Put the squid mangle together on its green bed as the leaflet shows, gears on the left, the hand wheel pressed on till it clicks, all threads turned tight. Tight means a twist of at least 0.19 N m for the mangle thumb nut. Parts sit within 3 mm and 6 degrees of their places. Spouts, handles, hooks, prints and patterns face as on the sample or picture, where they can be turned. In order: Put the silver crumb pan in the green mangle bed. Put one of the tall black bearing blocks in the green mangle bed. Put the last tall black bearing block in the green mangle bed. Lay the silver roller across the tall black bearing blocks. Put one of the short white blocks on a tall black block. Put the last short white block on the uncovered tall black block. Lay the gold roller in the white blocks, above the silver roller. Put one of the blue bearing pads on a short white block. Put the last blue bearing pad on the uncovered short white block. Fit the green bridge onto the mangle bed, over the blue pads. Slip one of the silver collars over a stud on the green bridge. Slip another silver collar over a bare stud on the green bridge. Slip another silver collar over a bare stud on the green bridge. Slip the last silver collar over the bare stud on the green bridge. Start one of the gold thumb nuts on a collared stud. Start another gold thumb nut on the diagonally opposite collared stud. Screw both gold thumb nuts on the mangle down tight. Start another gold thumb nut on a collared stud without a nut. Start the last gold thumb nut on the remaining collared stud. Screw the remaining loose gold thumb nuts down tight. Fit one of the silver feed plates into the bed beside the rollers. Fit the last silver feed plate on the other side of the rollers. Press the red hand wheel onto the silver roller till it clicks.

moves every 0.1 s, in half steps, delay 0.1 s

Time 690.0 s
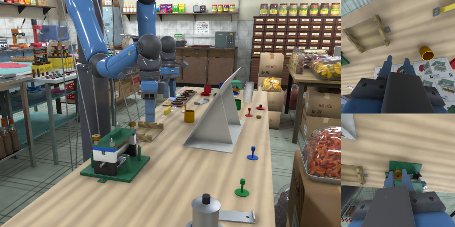C516 R483575483500600499500499400023e434539542 L501579583504599489572505569034e473552659

B501532464
B501526471
B500519478
B500513485
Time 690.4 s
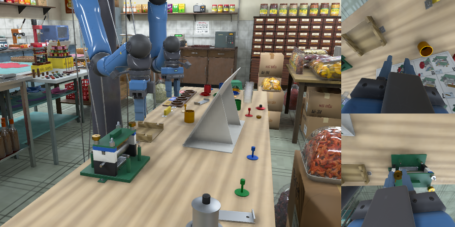C516 R476576488500600499488499401023e434539552 L504580585502599488580505560034e486552663

B500506493
hold
hold
hold
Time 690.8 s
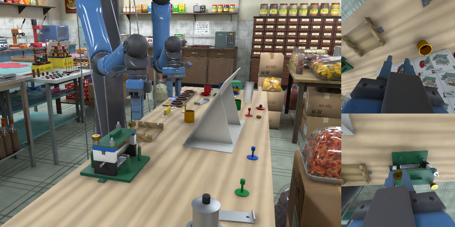C516 R474576489500600499485499401023e434539554 L505580586502599488581505558034e489552664

hold
hold
L502500501498454506506
L500500500497408510500
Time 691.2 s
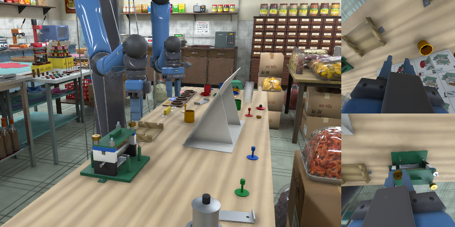C516 R474576488500600500485500401023e434539554 L505580585502599489581505558034e489552664

L500500500499392512500
L498498499497390513500
L500498500497390513500
L503498502497396513500
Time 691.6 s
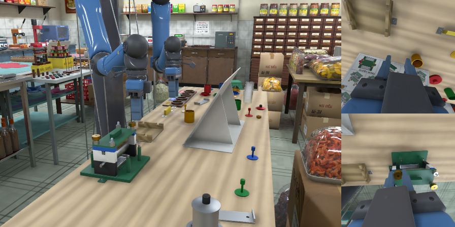C516 R474576489500600499485499401023e434539554 L505579585502599488519511598040e489552664

L520494500497428508500
L540486500493462502500
L560476508492472501500
L574472519490468500500
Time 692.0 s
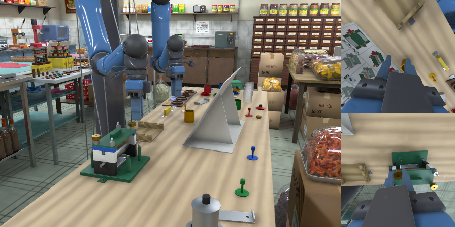C516 R474576489500600499485499401023e434539554 L508579585503599487466513593040e489552664

L581470529490466497500
L579470538488466496500
L580468541488464496500
L580468541490464497500
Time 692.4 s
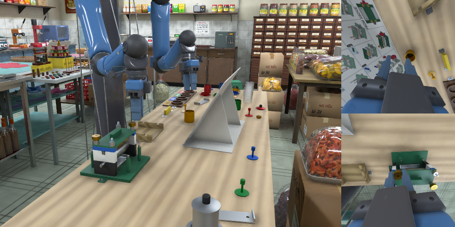C516 R474576489500600500485500401023e434539554 L526572591508598479443521579040e489552665

L578468542490466497500
L576470546488466496500
L570470554489466494500
L561470562490466493500
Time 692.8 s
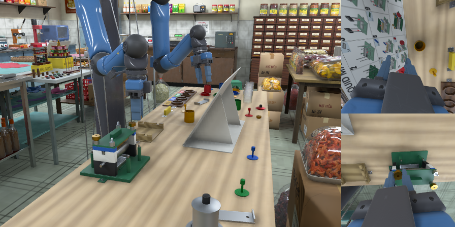C516 R474576489500600499485499401023e434539554 L544565600516595474424529559040e490552666

L556478565494466495500
L555490567497466498500
L556500571500466500500
L560506573500466503500
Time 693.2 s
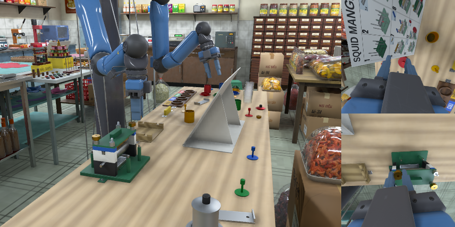C516 R474576489500600499485499401023e434539554 L556560615525593474413534536040e489552667

L565508560502464507500
L568512539503464510500
L576514513501466511500
L583514490500466513500
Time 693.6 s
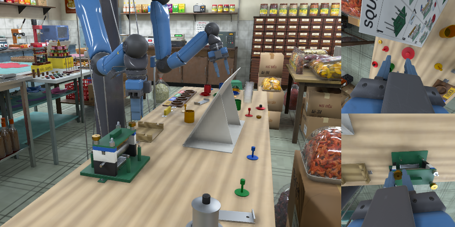C516 R474576489500600499485499401023e434539554 L570562627527595481405529511040e495552665

L584512479502466514500
L581514479502466514500
L573524483500466513500
L567536485500466513500
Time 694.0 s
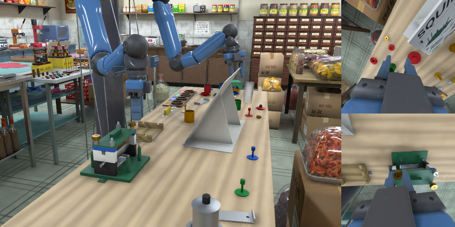C516 R474576489500600499485499401023e434539554 L589565624520597488403518487040e513548658

L557552488501466511500
L549566489503466512500
L543574490503466512500
L540576490503466512500
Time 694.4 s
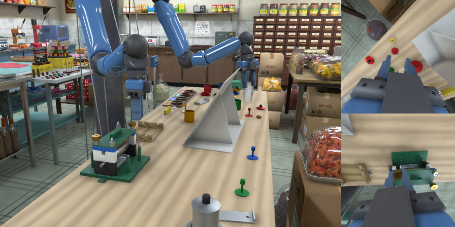C516 R474576489500600499485499401023e434539554 L602577621512599494408509462040e524544653

L537574491503468510500
L537570491503470510500
L532558492501474508500
L523544493501480506500
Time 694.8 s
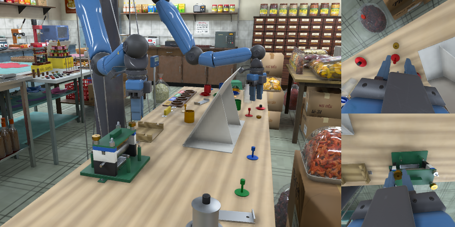C516 R474576489500600499485499401023e434539554 L610593619504600499420502440040e534538650

L514530495502486504500
L508516496500492503500
L504506498
hold
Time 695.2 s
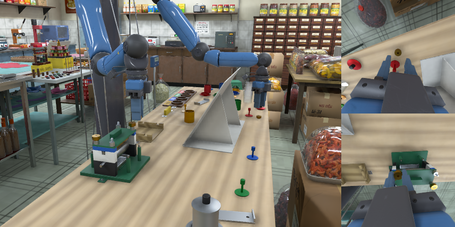C516 R474576489500600499485499401023e434539554 L614600618500600500427500431040e540533647

L499500502
hold
hold
hold
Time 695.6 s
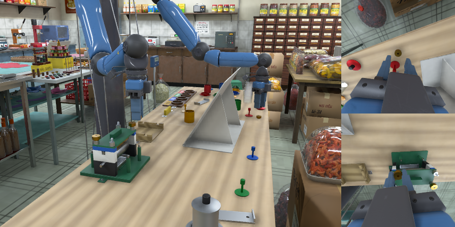C516 R474576489500600499485499401023e434539554 L614600618500600499427499431040e540533648

hold
L498500499
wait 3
L500512500500502500500
L500528500500506500500
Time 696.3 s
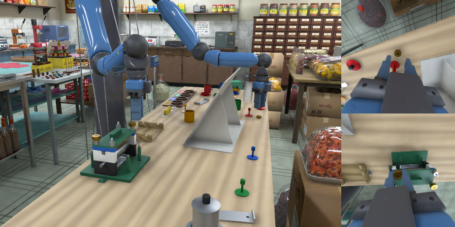C516 R474576489500600499485499401023e434539554 L614600618500600499427499431040e540533647

L500546500501508498500
L500554500501508498500
L500546500500506500500
L501530498
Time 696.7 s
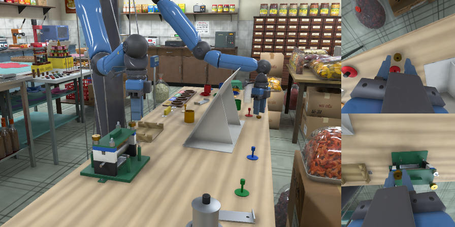C516 R474576489500600499485499401023e434539554 L614610618500600500424500435040e542532647

L500516500
hold
hold
hold
hold
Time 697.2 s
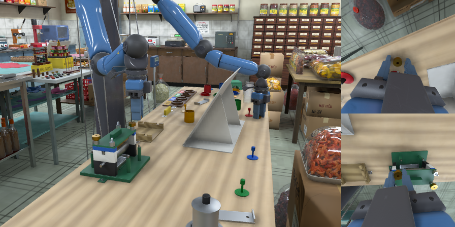C516 R474576489500600499485499401023e434539554 L614614618500600500423500436040e544530646

L500500500500500500460
hold
hold
hold
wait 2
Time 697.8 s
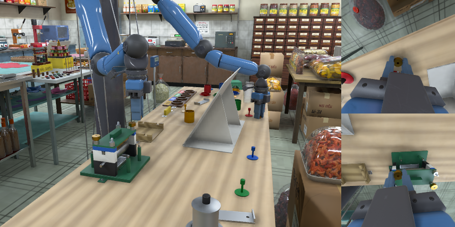C516 R474576489500600499485499401023e434539554 L614614618500600500423500436023e544530646

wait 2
R500494500 L500494500
R500482500e500482500 L500480500e500482500
R499466502e500464500 L499464502e500464500
R499454502e500456500 L500452500e500456500
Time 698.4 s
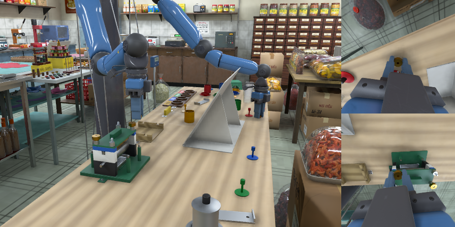C516 R474574489500600499485499401023e434538554 L614612618500600500423500436023e544529646

R499450502e501458498 L499450502e497460500
R500450500e501458498 L499452502e497462500
R500462500e500460500 L499462502e501458498
R500478500e498468503 L500478500e504462498
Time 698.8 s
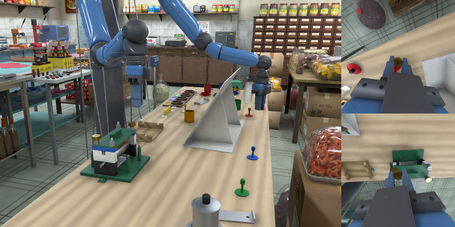C516 R474563489500600499485499401023e434528554 L614602618500600500423500436023e543520646

hold
hold
hold
hold
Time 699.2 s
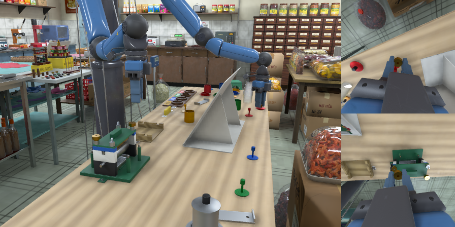C516 R474561489500600500485499401023e434524554 L614599618500600500423500436023e544515646

hold
L486490509
L471478518
L451464531
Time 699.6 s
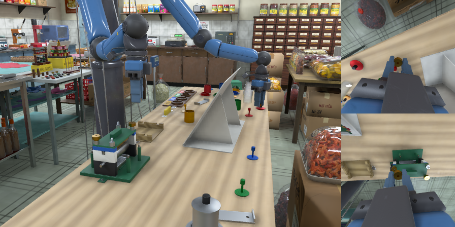C516 R474561489500600499485499401023e434524554 L613598619500600500423500436023e542517647

L438452541
L429448546
L425446548
L425446548
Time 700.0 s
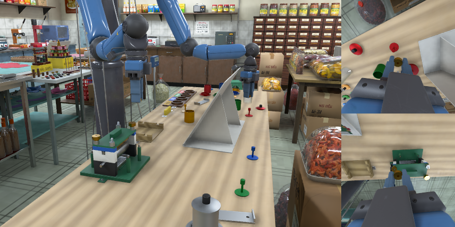C516 R474561489500600499485499401023e434524554 L599587628501600500423500436023e526528654

R500500500 L426446547
L441456538
L459470527
L479484514
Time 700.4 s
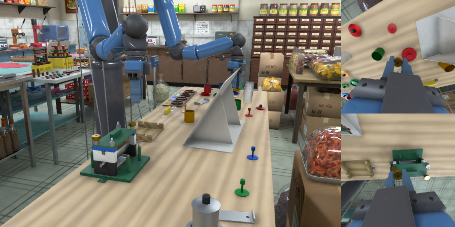C516 R474561489500600499485499401023e434524554 L585577637501600500423500436023e511534661

hold
hold
L500500500
hold
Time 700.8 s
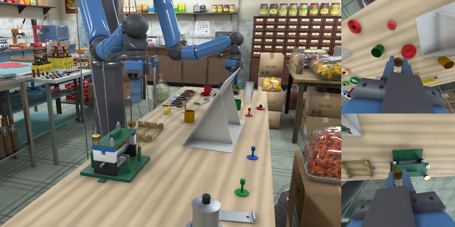C516 R474561489500600499485499401023e434524554 L583576638500600500423500436023e509535661

B500499501
B501495503
B502489507
B502483511
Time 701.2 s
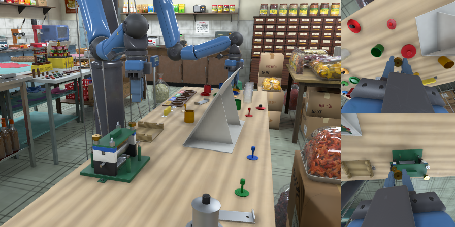C516 R474561488500600499486499401023e434524554 L583576638500600500423500436023e508535661

B503477515
B504471519
B506465523
B506460526
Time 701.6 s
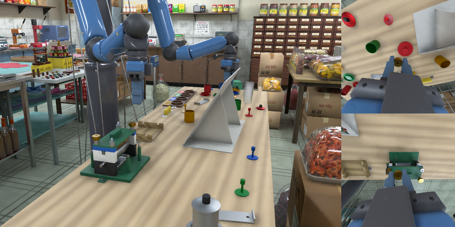C516 R475561482500600499491499400023e432524546 L576576637500600500427500432023e502535657

B507456530
B508452533
B510447536
B510443538
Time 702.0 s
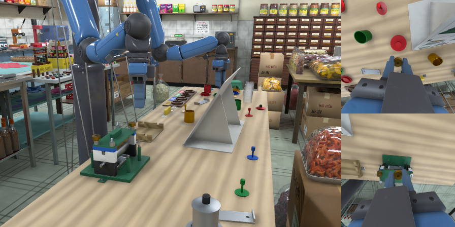C516 R478561470500600499501499400023e429524531 L564576634500600500434500425023e489535647

B510440541
B511437542
B512435543
B512434545
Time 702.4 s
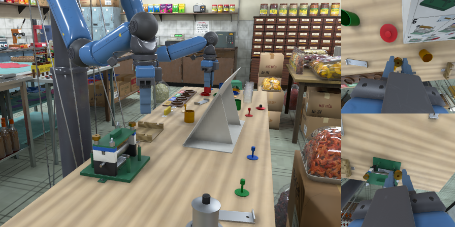C516 R483561457500600499512499401023e427524510 L550576629500600500442500418023e472535632

B512432546
B512431546
B512431546
B513432547
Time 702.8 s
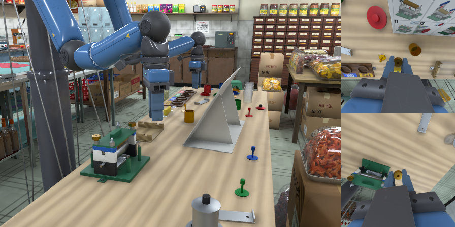C516 R493561439500600499527499404023e429524485 L532576619500600500456500410023e456535613

B513433546
B512435544
B511437543
B510439541
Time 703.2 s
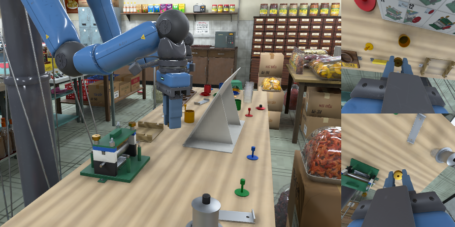C516 R503561424500600500540500408023e434524462 L517576609500600500469500405023e443535592

B510442539
B509446537
B508450534
B507454531
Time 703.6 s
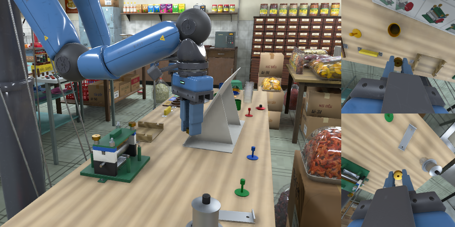C516 R514561413500600500551500414023e441524442 L506576598500600500480500402023e434535572

L501500504 B507459527
B506464524
B505469521
B504475517
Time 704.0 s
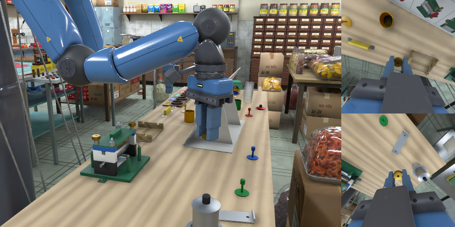C516 R522561406500600500557500418023e447524428 L499576590500600500488500401023e429535558

B503481513
B501487508
B500494504
hold
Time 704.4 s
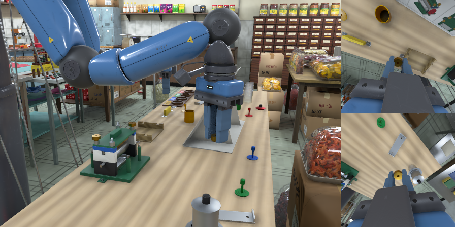C516 R526561403500600500560500420023e451524422 L496576586500600500491500400023e427535550

hold
hold
hold
hold
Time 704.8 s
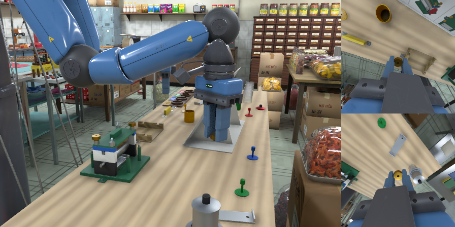C516 R526561405500600499560499420023e451524422 L496576587500600500491500400023e427535550

hold
hold
hold
hold
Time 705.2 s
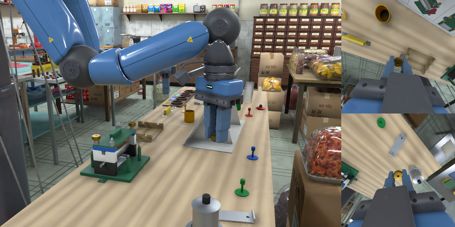C516 R526561404500600500560500420023e451524422 L496576587500600500491500400023e427535550

R500498502500454500500 L492500483500498500500
R500500500500408500500 L481498458500496500500
R500500498500390500500 L467498430500492500500
R498500498500390500500 L458496408500490500500
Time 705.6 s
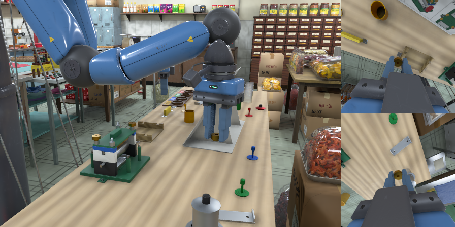C516 R526561404500600500583500445023e451524422 L494576583500600500493500400023e424536548

R498498498498390500500 L455496399500490500500
R496498500498396500500 L453496399498490500500
R485500512500428500500 L453498401498490500500
R471504526500462500500 L455498401498488500500
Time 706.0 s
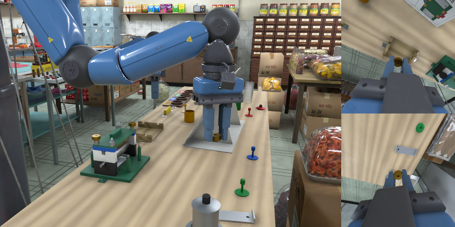C516 R525561404500600499597500523023e450524422 L485575562500600501501501400023e411538541

R453510540500472498500 L455498401498488500500
R438512550499470494500 L453498399498490500500
R432512555497466494500 L453498399498490500500
R430512555497466494500 L455496399498488500500
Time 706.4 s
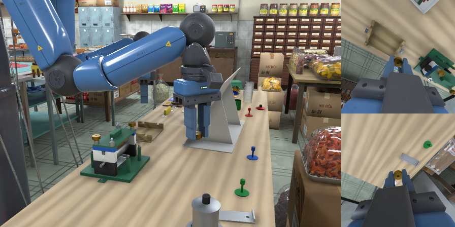C516 R516563412503600499588498548023e440530426 L475575540500600501509501400023e398537540

R432512555500466496500 L455496399498488500500
R432514555500466498500 L455498399498490500500
R434514555500466500500 L460498402498490500500
R432514555500466502500 L462498408498490502500
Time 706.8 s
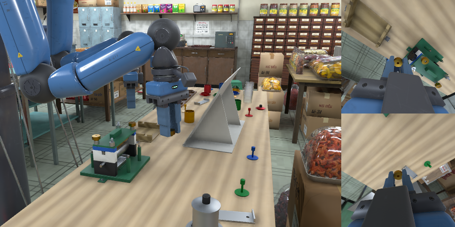C516 R499566426507600499569496572023e423536431 L464574515501600501518501402023e393536546

R432514555499466504500 L466498424498492502500
R430514555499464504500 L472498439498494500500
R430512555500464504500 L483500458498496500500
R430512555500466504500 L491500475
